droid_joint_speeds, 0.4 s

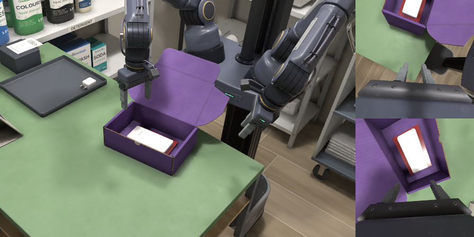R joints 4 49 35 83 -47 71 -36, 527 -83 134, 1 0 -100, 99 -15 1, 82. L joints 18 18 5 109 1 50 -81, 420 250 147, 7 -37 -93, -91 -40 9, 34. Torso joints 584. Base. Camera 1268 599 881, -64 -44 -63, -62 78 8

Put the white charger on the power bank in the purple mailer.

[0.33, -0.28, -0.06, 0.28, 0.09, -0.15, 0.43, 0.26, 0.00, 0.00, 0.00, 0.00, 0.00, 0.00, 0.00, 0.69, -0.002, 0.000, 0.000, 0.000]
